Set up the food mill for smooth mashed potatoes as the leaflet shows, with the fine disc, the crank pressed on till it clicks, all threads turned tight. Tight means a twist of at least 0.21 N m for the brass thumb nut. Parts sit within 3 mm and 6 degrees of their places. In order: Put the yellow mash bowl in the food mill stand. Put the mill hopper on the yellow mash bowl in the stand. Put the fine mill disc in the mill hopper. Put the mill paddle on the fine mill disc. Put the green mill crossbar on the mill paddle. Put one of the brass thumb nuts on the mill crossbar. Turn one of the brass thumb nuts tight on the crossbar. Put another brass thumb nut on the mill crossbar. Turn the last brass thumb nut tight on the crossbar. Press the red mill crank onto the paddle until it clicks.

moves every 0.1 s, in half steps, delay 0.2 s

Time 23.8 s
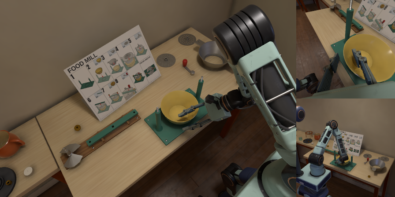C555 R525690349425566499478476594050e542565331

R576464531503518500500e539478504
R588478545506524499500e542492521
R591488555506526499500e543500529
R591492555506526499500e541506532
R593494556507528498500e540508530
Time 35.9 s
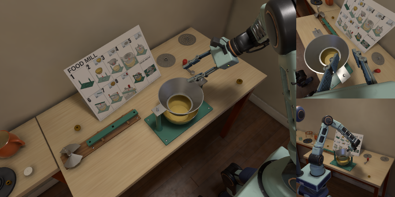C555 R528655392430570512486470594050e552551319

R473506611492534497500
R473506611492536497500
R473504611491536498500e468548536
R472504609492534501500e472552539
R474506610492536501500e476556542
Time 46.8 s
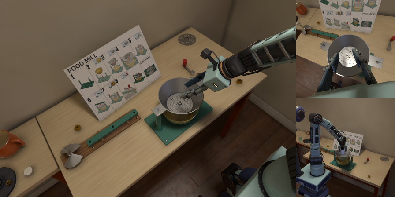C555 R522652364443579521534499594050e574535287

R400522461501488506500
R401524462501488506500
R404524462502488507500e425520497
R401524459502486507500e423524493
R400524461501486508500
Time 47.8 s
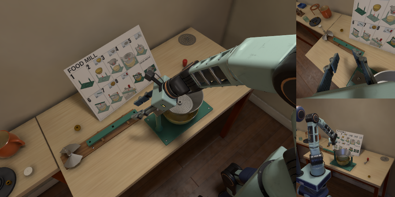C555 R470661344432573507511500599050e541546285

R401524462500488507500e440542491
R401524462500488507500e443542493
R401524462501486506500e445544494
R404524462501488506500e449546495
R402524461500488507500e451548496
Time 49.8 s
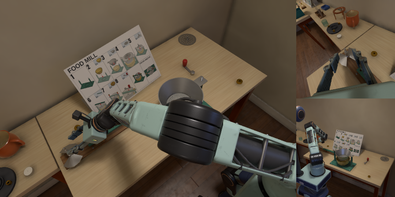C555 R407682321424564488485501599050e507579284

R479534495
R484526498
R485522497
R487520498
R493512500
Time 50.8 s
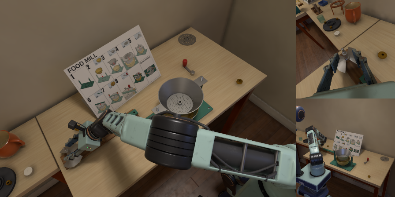C555 R400694320425564488485501599050e502590285

R500500500500500500461
hold
hold
hold
hold
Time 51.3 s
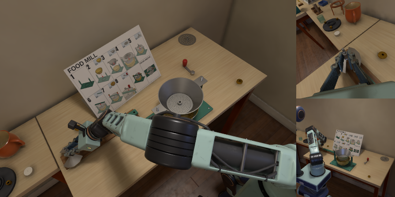C555 R400694320425564488485501599015e502590285

R500498500
R500486500
R500472500
R500456500
R502450501e513470489
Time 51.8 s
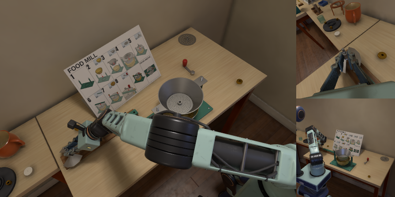C555 R400691320425565488485501599015e503588285

R500454500
R498466499
R499482502
hold
hold
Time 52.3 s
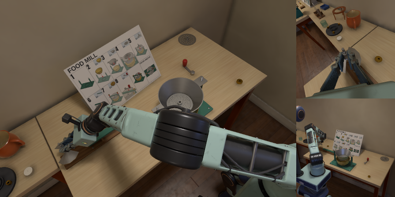C555 R400682320425565488485501599015e505582284

hold
R511494513502502501500
R524488528
R542480548500504500500
R553476563498504499500
R562472575500504500500e521472525
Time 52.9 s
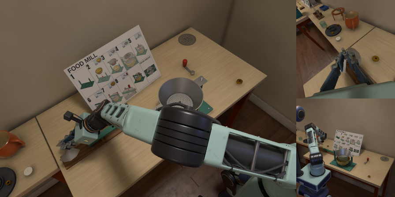C555 R403680324424564489486501599015e507578286

R568470580500506500500e522474524
R568468580500506500500e524472528
R568468583500506500500e525474533
R570468584500506500500e524476535
R568470583500506500500e525480533
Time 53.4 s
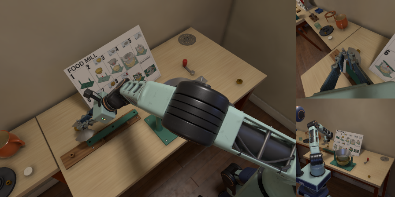C555 R421672345424564493492501600015e514571294

R568468583500508500500e525482533
R571468579500506500500e525482533
R577466571500506500500e529478529
R585464560500506500500e533472522
R595464543501508498500e541464512
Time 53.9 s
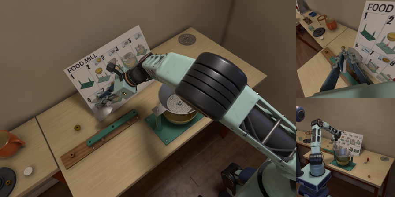C555 R438664365423564498497501600015e519567301

R601464527501508498500e546458502
R604466507500506500500e550454492
R605468495500506500500
R607470489500506500500
R607468487498506499500
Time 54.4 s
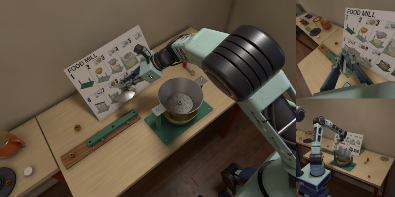C555 R466654375423564504505500600015e534554302

R605470485498504499500
R605470485498504499500e563462482
R605470488500506500500e565466479
R605470488500506500500
R607480487498506499500
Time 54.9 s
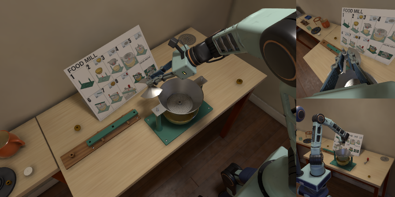C555 R495645371423564509511500599015e552542297

R600500489498506499500
R573542492500506500500
R538582496500504500500
R514600501500504497500e420546568
R504590501500504497500e428550564
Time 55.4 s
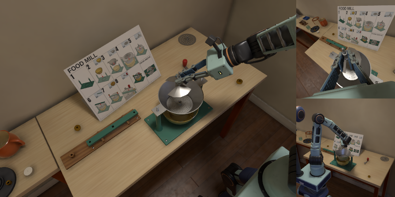C555 R520647368424563513517500599015e558541301

R501566498
R501544498
R502520501
hold
hold
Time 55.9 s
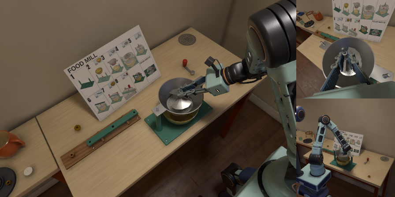C555 R521666368425564515519500598015e546551313

hold
hold
R501506498500502500500
R500512497
R498514499
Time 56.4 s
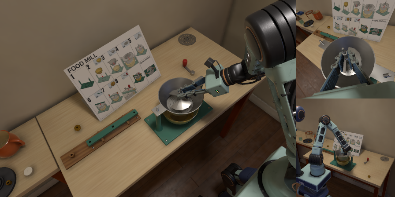C555 R521667368425564515520500598015e546551313

R500514500
R502516501
R500516500
R500510500
hold
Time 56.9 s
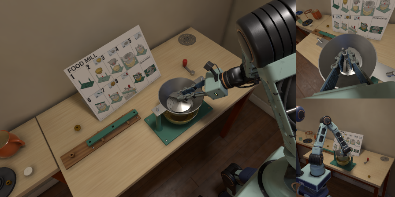C555 R520671368425564515520500598015e543554316

hold
hold
R500502500498500499535
hold
R501502498500500500500
hold
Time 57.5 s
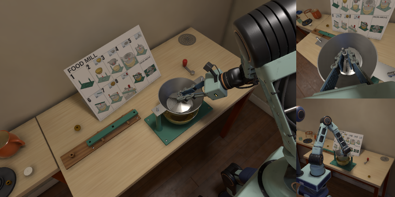C555 R521671368425564515520500598015e543554316

hold
R500500500
hold
hold
hold
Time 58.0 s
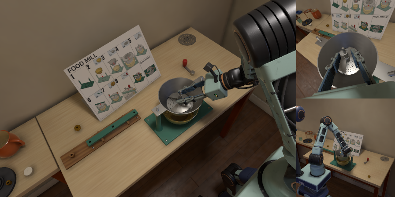C555 R521671368425564515520500598050e543554316

hold
R508486499500500500506
R517468497
R524444495
R524426495e553450442
R515408496e567444425
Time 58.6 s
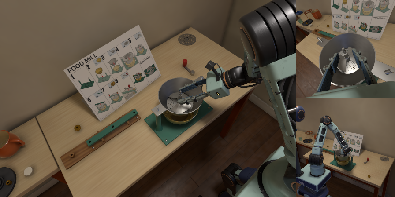C555 R522668368425564515520500598050e546551314

R500408500500496497500e576448420
R464442508501488488500e536474444
R427484516500482480500e475502479
R404522519499478474500
R404542519501476476500
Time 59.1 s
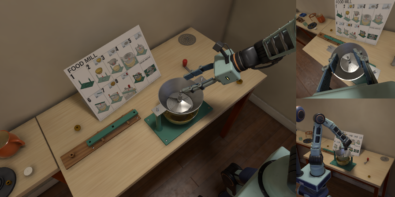C555 R521647368428568511514499599056e558540296

R410548518502476477500
R408550517502478477500
R406552513502476477500
R407552509503476475500e416566510
R408552500506476475500e420566498
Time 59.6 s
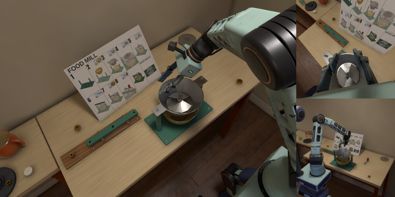C555 R496659373446584497492499600056e535553302

R408552487508476476500e428564490
R412550475508478479500e438560479
R414550464509478477500
R416550456511476478500
R418550452513476479500
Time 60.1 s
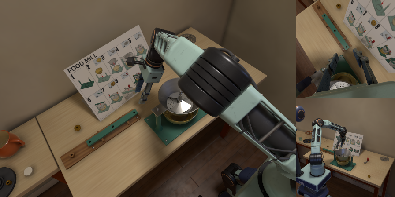C555 R471673370469594491469499595056e515571299

R421550452513478479500
R422548450513478479500
R429544455511478481500
R438538462509482484500e466570485
R454528471505486489500
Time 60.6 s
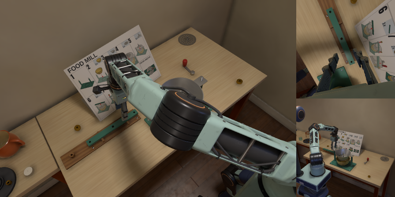C555 R449687357491600496448499585056e503589292

R469520482503490492500
R486508492
hold
hold
hold
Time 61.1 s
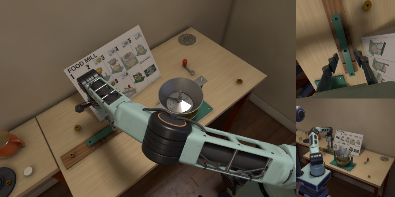C555 R441692352501600500440500580056e500598291

R499518502
R499534502
R502540501500502500500
R500534500
R500530500500500500500
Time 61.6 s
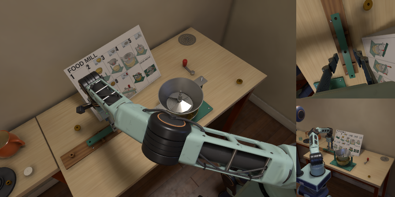C555 R440697352500600500440500580056e499601292

R500526500
R500516500
hold
hold
R500500500500500500460
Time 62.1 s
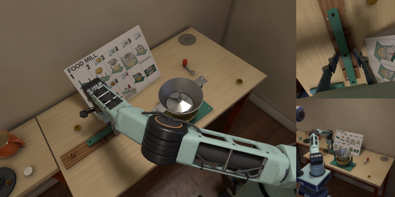C555 R441703352500600500441500580056e498604292

R500500500500500500460
R500500500500500500460
R500500500500500500460
R500500500500500500471
hold
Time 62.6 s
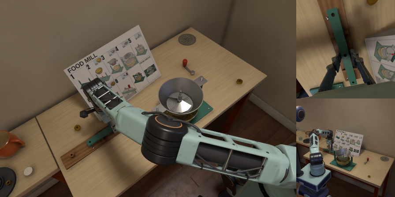C555 R441703352500600500441500580027e498604292

R500498500
R500490500
R500478500
R500464500
R501458498
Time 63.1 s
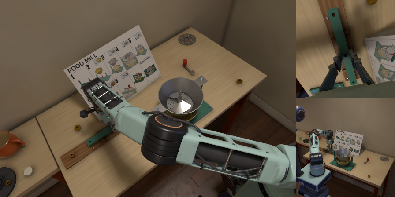C555 R441702352500600500441500580027e499602292

R501462498
R500472500
R499486502
hold
hold
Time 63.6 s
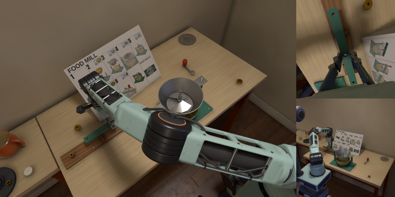C555 R440693352500600500441500580027e500598292

hold
R500480500
R501460498e503486492
R501436498
R503420500
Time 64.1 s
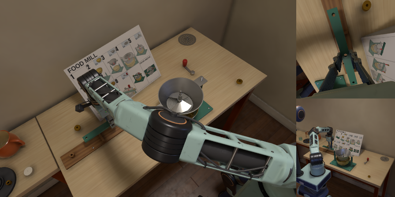C555 R440691352500600500441500580027e500597292

R509402504
R521400505
R546410509
R571430515e529438477
R590454519
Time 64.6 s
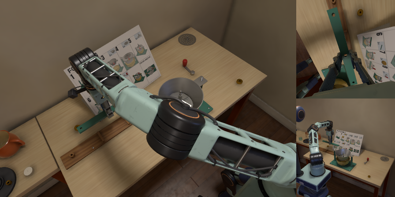C555 R445665353500600500440500580027e505583289

R598474522
R604486524
R607488524
R605490523e532460491
R603490521
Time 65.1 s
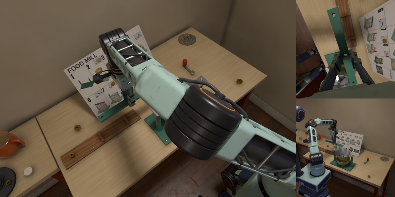C555 R472658359499600500440500580027e515567285

R603490521
R607490524
R605488525501500498500
R602490523
R595492520e527478510
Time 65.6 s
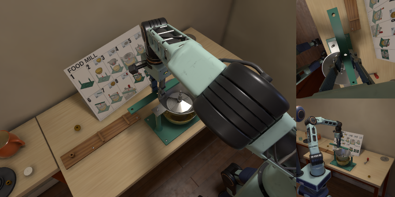C555 R501655365499600500440499580027e526556285

R581496518
R552508511
R527520507
R508516503
R502504501
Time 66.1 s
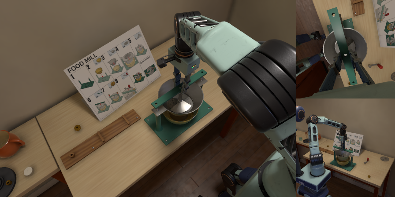C555 R519656368500600500440500580027e531552288

hold
hold
R498506499
R497514498497500500500
R497518498
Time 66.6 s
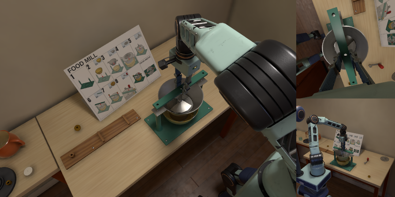C555 R519657369500600500440500580027e531553288

R499516502
R500516500
R500518500
R500520500
R500520500
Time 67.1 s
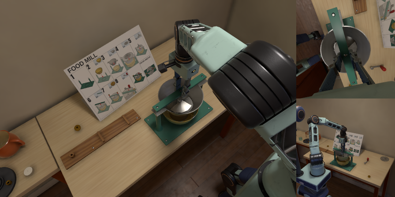C555 R518663368500600499440501580027e529554290

R498512499
hold
hold
R500500500
R500502500500500500529
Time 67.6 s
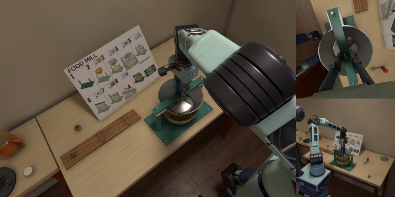C555 R518665368500600499440500580027e528555291

hold
hold
hold
hold
hold
hold
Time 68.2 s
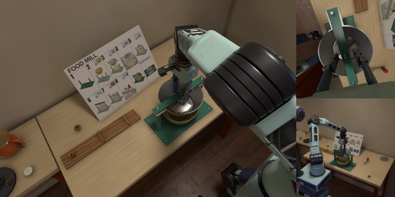C555 R518666368500600499440500580056e528555291

hold
R500482500
R500460500500500500497
R500436500499502502500
R497422500498504503500e524480488
R474432495493510510500
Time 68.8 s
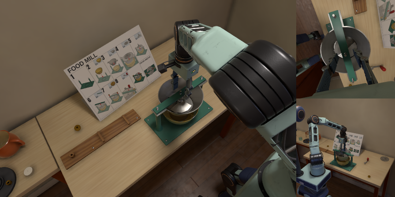C555 R518658368499600499441500581053e531553289

R444460489491516516500
R417498488490520517500
R402526488490520520500
R395542485490520520500
R395542485492520521500e467530508
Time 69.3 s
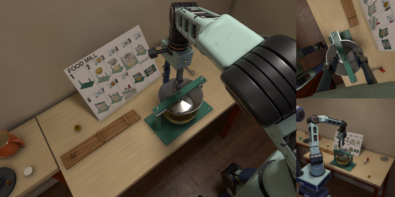C555 R502651366486599493453499588053e531553290

R396540486493520520500
R396540486493520520500
R396540486493518522500
R396540486493520522500
R396540486495520521500
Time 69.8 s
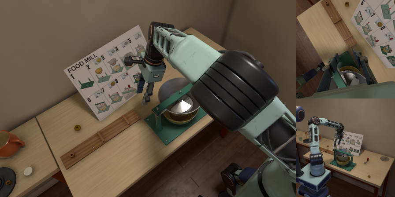C555 R474662362467594490470500595053e522561292

R395540485496520522500e470532498
R396540486498520523500e469532495
R396540486501520523500e472532494
R398540487501520523500e474534495
R398540487501520523500e472538494
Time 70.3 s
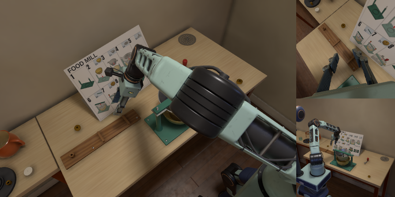C555 R448672359450586493486500599053e516568293

R396540486501520523500e472542494
R395540485501520523500e470546493
R398540487502520521500e470550493
R401540487502520521500e469556492
R415548490502518521500e470560493
